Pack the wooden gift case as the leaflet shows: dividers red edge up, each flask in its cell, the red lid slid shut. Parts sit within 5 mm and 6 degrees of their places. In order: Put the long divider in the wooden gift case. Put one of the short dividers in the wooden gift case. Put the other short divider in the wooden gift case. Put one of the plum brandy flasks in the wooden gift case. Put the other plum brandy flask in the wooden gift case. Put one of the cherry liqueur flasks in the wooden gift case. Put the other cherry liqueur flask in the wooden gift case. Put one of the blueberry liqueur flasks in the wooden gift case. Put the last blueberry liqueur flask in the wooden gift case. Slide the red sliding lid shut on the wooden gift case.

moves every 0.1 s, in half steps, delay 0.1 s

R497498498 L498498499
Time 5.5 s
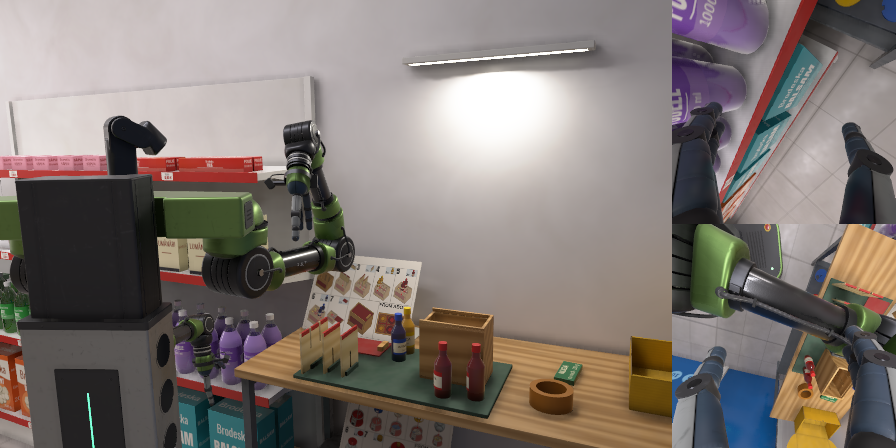C509 R478558583500600500509500600126t500425646i512574647m488574647e496582625 L389716709516588545495546412126t500575645i512426647m488426647e354642619

R497496498 L498496499
R497490498e496494503 L498490499e501488503
R497480496e497486501 L499480497e501478503
R497470496e497474501 L499468497e501466503
R497460496e497464501 L499458497e501454503
R497450496e496456503 L497448496e501448503
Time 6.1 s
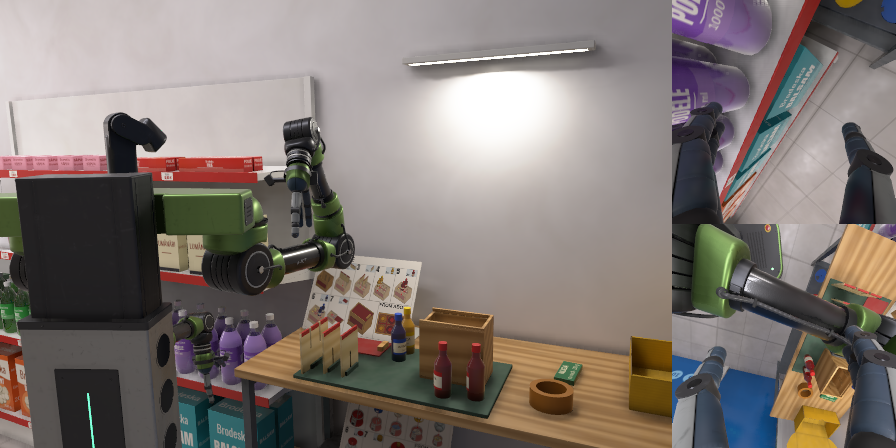C509 R477556583500600500509500600126t500425646i512574647m488574647e496580625 L389714709516588545495546412126t500575645i512426647m488426647e354639619

R498440499e496446503 L497440498e501444503
R498434499e496438503 L497434498e499444502
R497434498e496440503 L498434499e501444503
R497440496e496444503 L499440497e501444503
R497444496e496448503 L499444497e501444503
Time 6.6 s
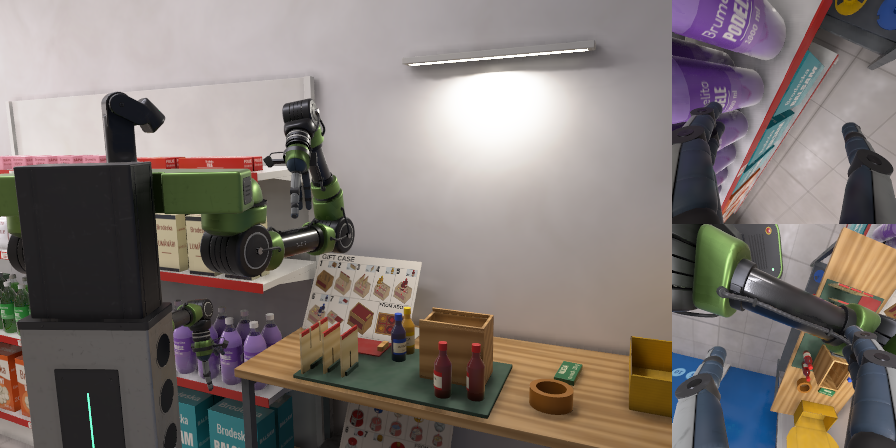C509 R478544583500600500509500600126t500425646i512574647m488574647e496568625 L389701709516588545495546412126t500575645i512426647m488426647e354629619

R497448496e496452503 L498448499e500442504
R497446498e496452503 L498446499e500444504
R497448498e496452503 L498446499e500444504
R497448498e496454503 L498446499e501444503
R497450496e496454503 L499448497e500444504
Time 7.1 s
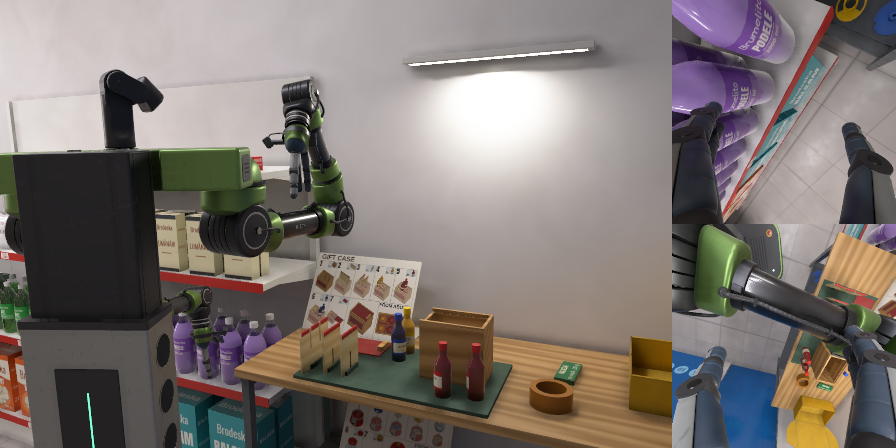C509 R478533583500600500509500600126t500425646i512574647m488574647e496556625 L389691709516588545494546412126t500575645i512426647m488426647e354618619

R497446496e496452503 L499446497e501444503
R497446496e496450503 L499446497e501444503
R497446498e496452503 L497446498e500444504
R497448498e496454503 L497448498e500444504
R497450498e496454503 L497450498e502444505
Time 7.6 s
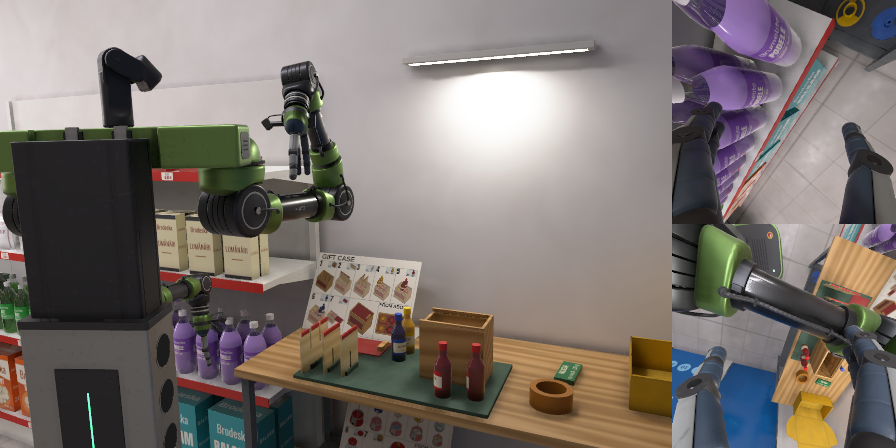C509 R478522583500600500509500600126t500425646i512574647m488574647e496546625 L389679709516588545495546412126t500575645i512426647m488426647e354607618

R497446498e496452503 L498446499e500444504
R497448496e496452503 L499446497e502444505
R497446496e496450503 L499444497e501444503
R497448496e496454503 L499448497e502442505
R497448498e496454503 L498448499e502442505
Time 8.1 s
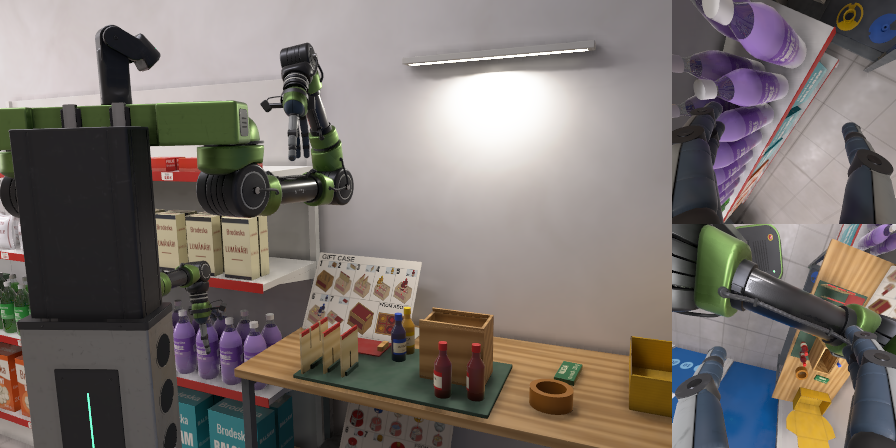C509 R478511583500600500509500600126t500425646i512574647m488574647e496535625 L389669709516588545495546412126t500575645i512426647m488426647e354597618

R497448498e496454503 L497448498e502444505
R497446498e496452503 L497446498e500444504
R497446496e496452503 L497446496e501444503
R497446496e496450503 L499444497e500442504
R497448496e496452503 L499446497e502442505
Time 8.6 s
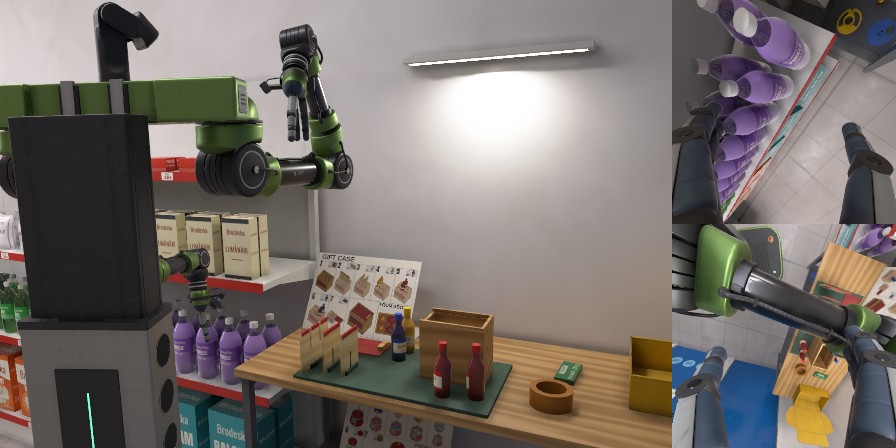C509 R478500583500600500509500600126t500425646i512574647m488574647e496524625 L389658709516588545495546412126t500575645i512426647m488426647e354586618

R497448496e496452503 L498446499e502442505
R497450498e496456503 L497450498e502442505
R497456498e495462502 L497456498e501440507
R497466498e495472502 L497466498e501448507
R497478498 L497478496e501464507
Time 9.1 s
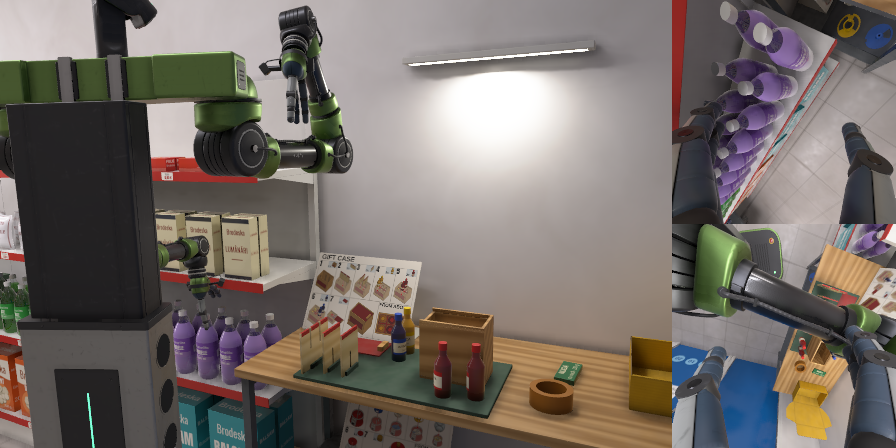C509 R478490583500600500509500600126t500425646i512574647m488574647e496514625 L389648709516588545495546412126t500575645i512426647m488426647e354575619

hold
L499494497
hold
hold
hold
R497496477483504502500t500502500i500498500m500498500 L481494501507498499500t500497500i500503500m500503500
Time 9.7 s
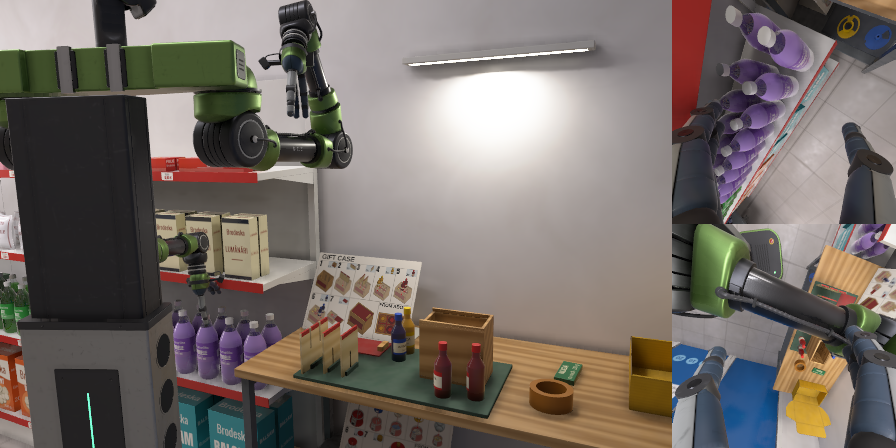C509 R478487583500600500509500600126t500425646i512574647m488574647e496512625 L389645709516588545494546411126t500575645i512426647m488426647e354571619

R497492457461510504500t500511500i500489500m500489500 L463490504515496497500t500489500i500511500m500511500
R500480431431516505500t500512500i500488500m500488500 L430484502525494496500t500488500i500512500m500512500
R505462418407518503500t500511500i500489500m500489500 L407476494534492496500t500489500i500511500m500511500
R512438422390514500500t500510499i500490499m500490499 L389474470536490497500t500489500i500511500m500511500
R523416435380508497500t500511500i500489500m500489500 L384476444535490499500t500489500i500511500m500511500
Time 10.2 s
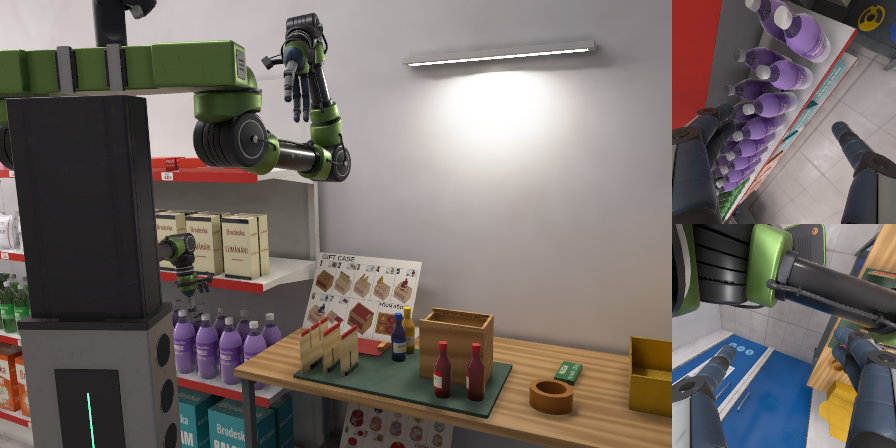C509 R478484571496592461517539590106t500438646i512561647m488561647e494520624 L378643710516580558499559419106t500562646i512439647m488439647e349579610

R535396462375500494500t500511500i500489500m500489500 L388482418530490501500t500489500i500511500m500511500
R546384491374492491500t500512500i500488500m500488500 L397488401521492503500t500489500i500511500m500511500
R558380528377482490500t500511500i500489500m500489500 L409494389513492505500t500489500i500511500m500511500
R569382562379474491500t500511500i500489500m500489500 L420500381509492505500t500489500i500511500m500511500
R576394598380466492500t500511500i500488500m500488500 L430504376504494505500t500497500i500503500m500503500
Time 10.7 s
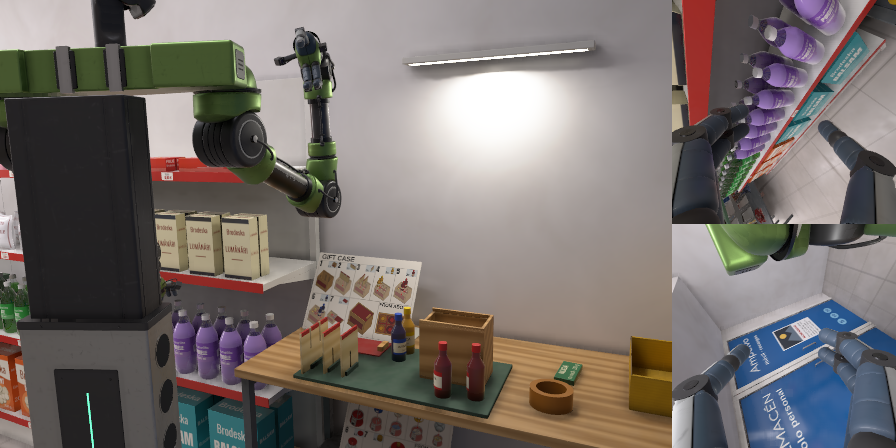C509 R487460566502529404520594529073t500454646i512544647m488544647e487544619 L356639693511569571502571430073t500546646i512455647m488455647e338593582

R581410626384460494500t500512500i500488500m500488500 L436504372500494504500t500485498i500511499m500511499
R580434648391454498500t500512500i500488500m500488500 L444504370497494505500t500498500i500502500m500502500
R576458662400452503500t500512500i500488500m500488500 L449502366494494506500t500485497i500512498m500512498
R571484671408450505500t500513500i500488500m500488500 L455500364493496505500t500503500i500499500m500499500
R565506674414450509500t500504499i500497499m500497499 L457498364491496504500
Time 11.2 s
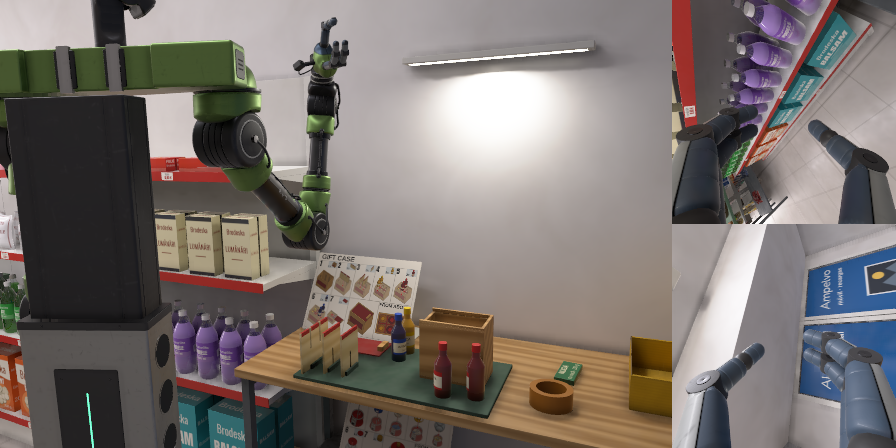C509 R504443594530454416525588460039t500471646i512528647m488528647e479564609 L344640666506570571503571430050t500533645i512466646m488466646e334597555

R558528675420450512500t500514495i500489497m500489497 L462494364488496505500t500507501
R549546674423450514500t500503500i500497500m500497500 L466492364488494505500
R542566670428450517500t500513496i500490498m500490498 L470486362488494505500
R533582665431452521500t500498502i500500501m500500501 L474482362486496504500
R526598657434454523500t500505499i500495499m500495499 L477476361486496504500
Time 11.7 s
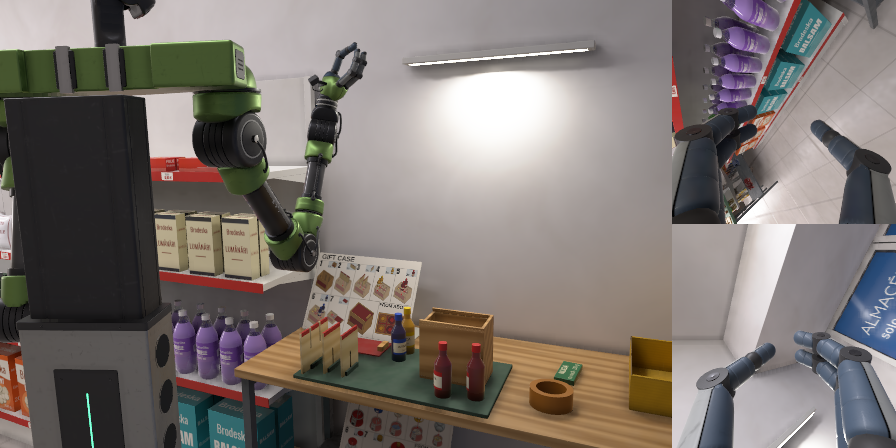C509 R516448628555425462537562431020t500482644i512519646m488519646e472576599 L337639640501575566503566425059t500539645i512463646m488463646e334593530

R517610649436454524500t500513495i500489496m500489496 L480472365486496504500
R508624640438454525500t500502500i500498500m500498500 L483468367485496503500
R502634632440456528500t500494503i500504502m500504502 L486466373486496501500
R494644621442458529500 L488466395488496500500
R487652609443460532500 L492472420490496501500
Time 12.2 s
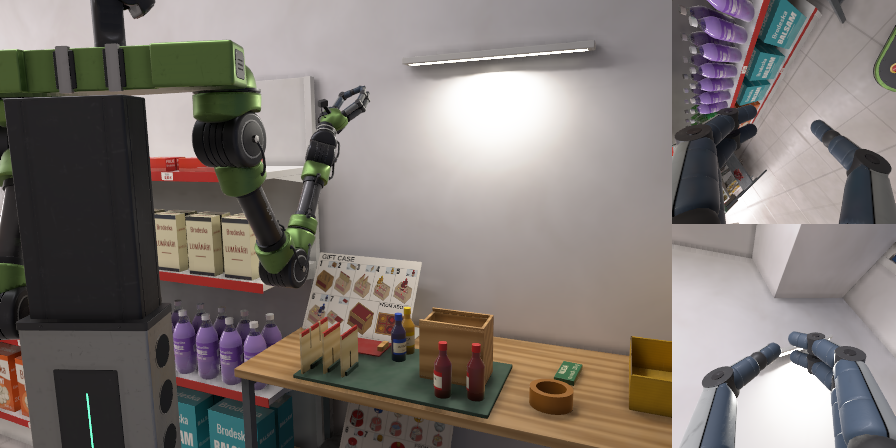C509 R520474664572434522554534423013t500485644i512515646m488515646e466583590 L333633609498582557504557418059t500539645i512462646m488462646e336583508

R480660597443462532500 L496482454495498502500
R473664586444464535500t500499500 L497492477
R464670572444466535500
R457672561445466536500
R451674546445468536500
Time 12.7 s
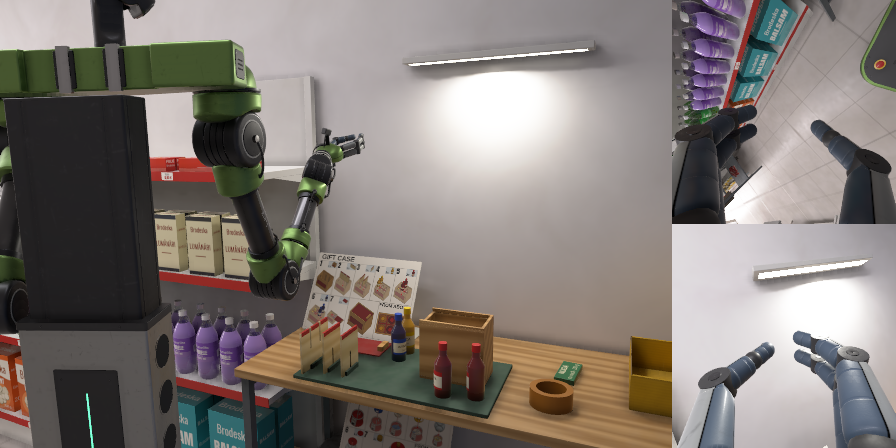C509 R515509684573469561568519429020t500481646i512518647m488518647e460589581 L332630602497584554505555416059t500539645i512462646m488462646e337577500

R447676532444470538500
R442676518444472538500
R437676506444474538500
R431674491443476539500
R428672478443476539500
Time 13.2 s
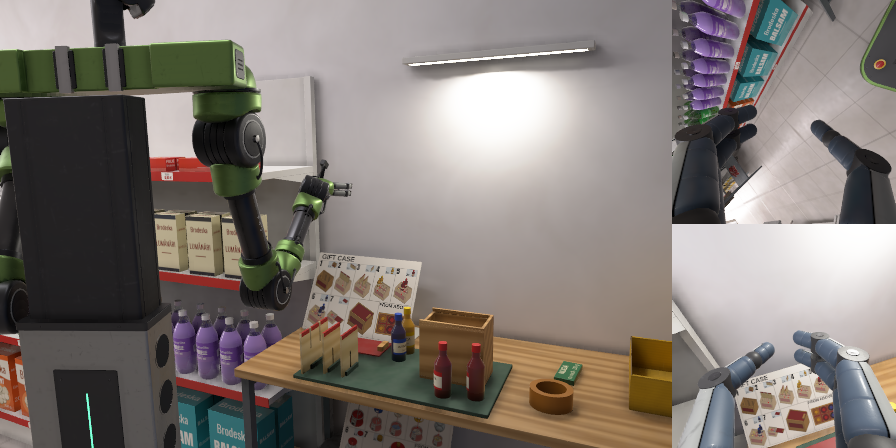C509 R503548691560515579578512438020t500481646i512518647m488518647e456592573 L332630602497584554505555416059t500539645i512462646m488462646e338577500

R425666462442478538500
R423662450442480538500
R419656436440482537500
R417650423438484536500
R417644410436484535500
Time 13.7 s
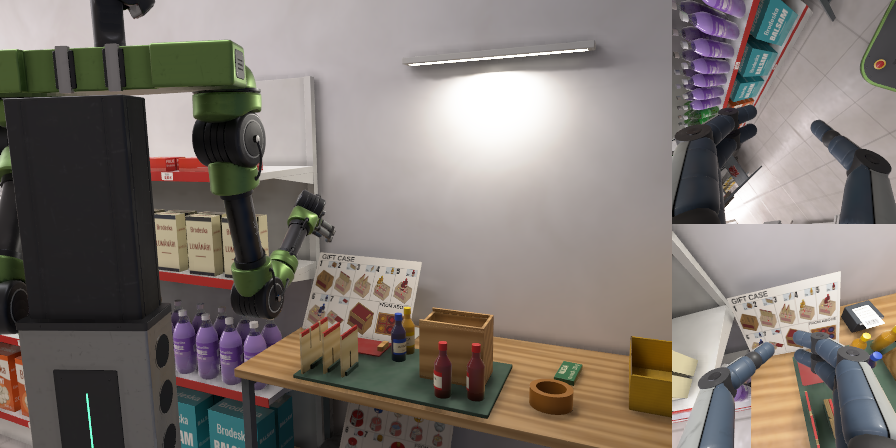C509 R487584682538561570584510446020t500481646i512518647m488518647e452594565 L332630602497584554505555416059t500539645i512462646m488462646e338577500

R418636397434486536500
R419624383433486533500
R420614373430488532500
R422600365429490529500
R429586361430490527500
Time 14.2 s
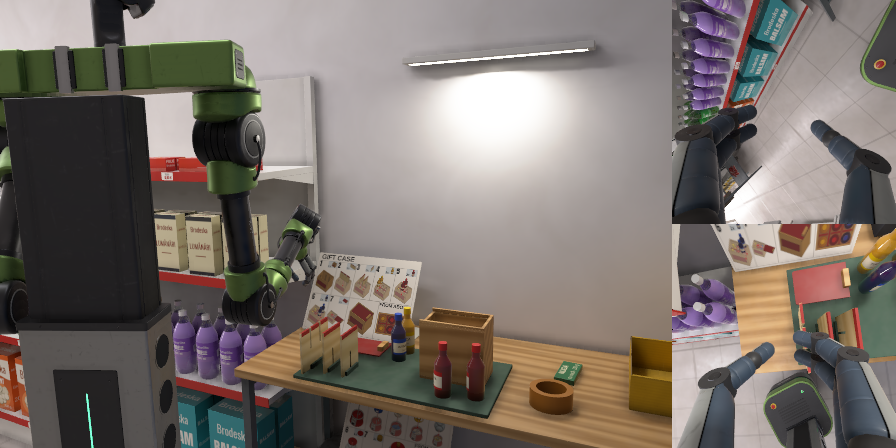C509 R469612658514593535587506450020t500481646i512518647m488518647e448596557 L332630602497584554505555416059t500539645i512462646m488462646e338577500

R442562378442492522500
R460542404454494516500
R478522442472496509500
R489510471
hold
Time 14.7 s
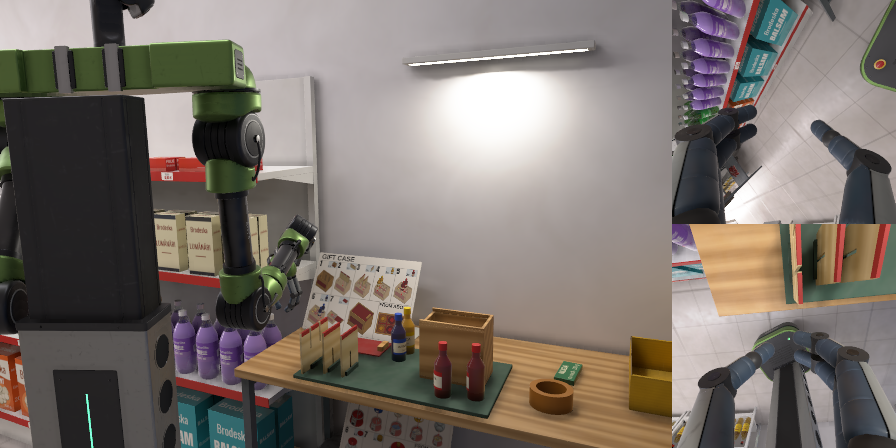C509 R459623637501600501589500454020t500481646i512518647m488518647e446596552 L332630601497584554505555416059t500539645i512462646m488462646e338577500

hold
hold
B501499500
B507495500
B519486500
B531476500
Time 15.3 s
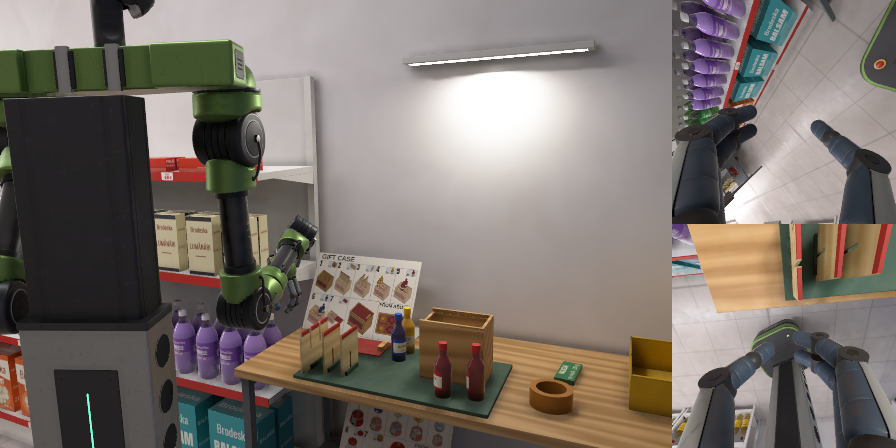C509 R459623637500600500589500454020t500481646i512518647m488518647e447596553 L332630602497584555505555416059t500539645i512462646m488462646e338577501

B539470500
L512500511 B542469500
B539471500
B530477500
B518487500
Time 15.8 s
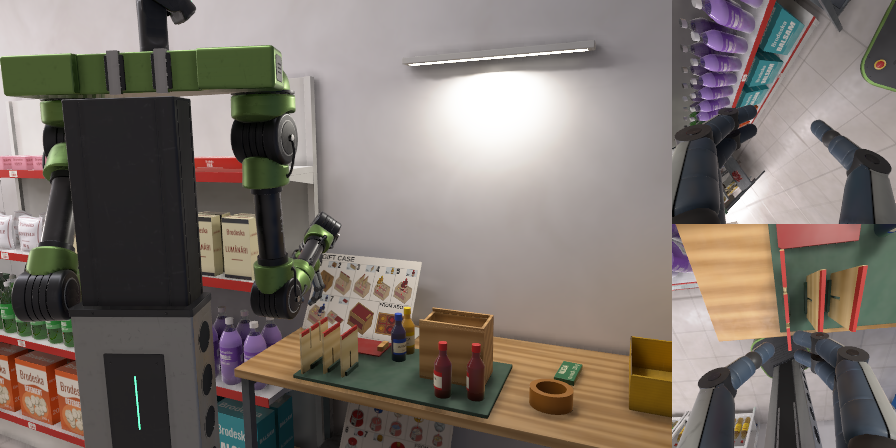C509 R477624656500600500589500454020t500481646i512518647m488518647e463596571 L350630622497584554504554416059t500539645i512462646m488462646e355577519

hold
hold
hold
hold
hold
